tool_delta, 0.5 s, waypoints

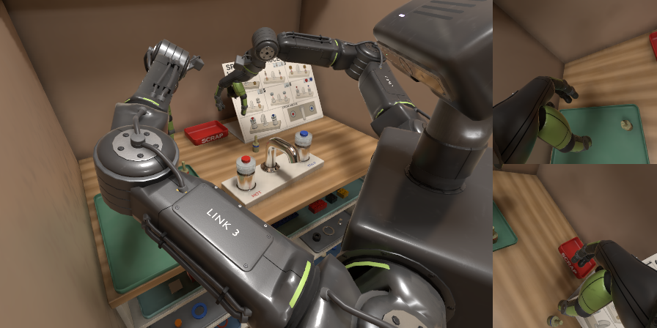R -50 328 779, 0 100 0, -86 0 51, 68, tips 15 5 124, 24 88 125, 7 88 125, -10 41 66, -22 39 60. L -236 323 612, 0 100 0, 86 0 -51, 68, tips 15 -5 125, 24 -89 125, 6 -89 125, -10 -40 66, -22 -39 59. Base. Camera 505, -1 57 82, 100 1 0

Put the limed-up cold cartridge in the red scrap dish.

R499505504501500500501t500501500i501500500m500501501r500500500l500500500 L501495504499500500501t500500500i500499500m500500500r500500500l500500500 B500500500
